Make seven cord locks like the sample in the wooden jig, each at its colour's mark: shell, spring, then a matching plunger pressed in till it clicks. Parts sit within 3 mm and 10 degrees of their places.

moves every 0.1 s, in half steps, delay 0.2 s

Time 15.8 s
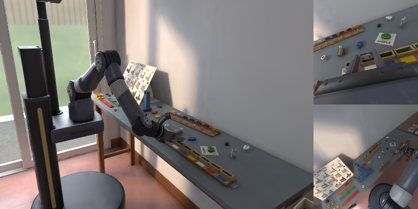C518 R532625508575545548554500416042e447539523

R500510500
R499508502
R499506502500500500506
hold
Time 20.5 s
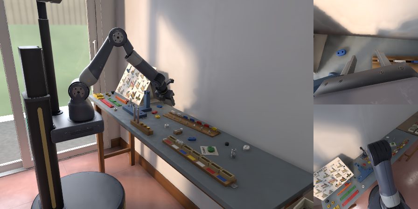C518 R525624629534580550582500443060e449516589

R448496570467480544500
R449500566452490539500
R456506558439498528500
R464512547437508514500
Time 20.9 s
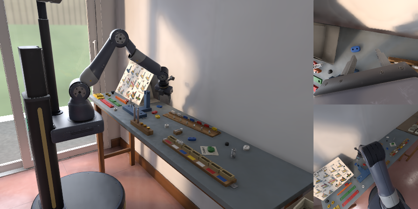C518 R516622642504591541588516455060e450519597

R475518532444514501500
R485522517462510497500
R493522505481506497500
R499512497
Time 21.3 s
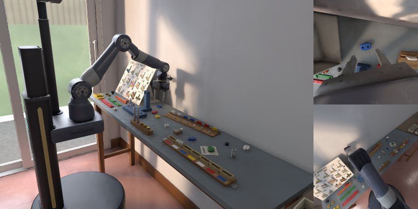C518 R508625653493600498584505446060e450526614

hold
hold
R498500499
hold
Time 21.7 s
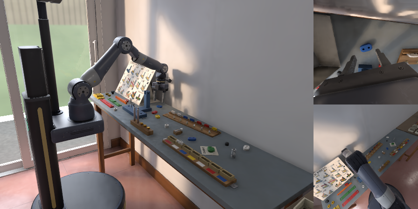C518 R508628654493599490583500444060e451529618

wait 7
R506500505500498500500
R513502511
R512502508
R507500504
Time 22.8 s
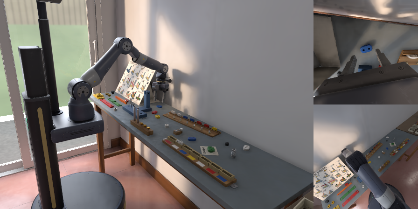C518 R509628655493599490583500444060e451530618

R504498502498500499500
hold
hold
hold
